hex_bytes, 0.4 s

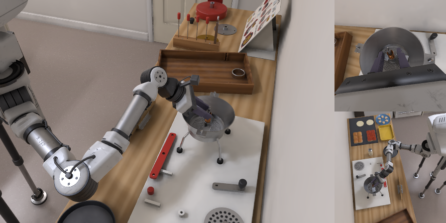R 134 675 714, 77 64 4, 6 -1 -100, 35. Base. Camera 1671, 0 69 73, 100 0 0

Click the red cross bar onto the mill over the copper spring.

79A8E758F9A572C60981B800800800
